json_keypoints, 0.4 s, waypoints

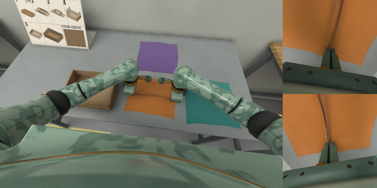R 410 -127 794, -1 0 -100, 100 -4 -1, 3. L 422 94 794, 1 -1 -100, -100 5 -1, 2. Base. Head 7 63. Camera 112 7 1400, 45 5 -89, 12 -99 0
{"right": {"points": [411.4, -126.9, 913.5, 398.8, -127.0, 793.6, 421.7, -127.9, 793.4]}, "left": {"points": [421.2, 94.6, 913.6, 410.9, 94.3, 793.5, 433.4, 93.1, 793.7]}, "base": [0.0, 0.0, 0.000], "head": [0.120, 1.099]}

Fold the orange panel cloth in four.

{"right": {"points": [411.3, -127.6, 910.2, 399.0, -127.5, 790.4, 420.6, -128.4, 790.1]}, "left": {"points": [427.8, 95.4, 916.8, 409.4, 95.2, 797.1, 442.8, 93.4, 796.6]}, "base": [-0.1, -0.2, 0.000], "head": [0.114, 1.099]}
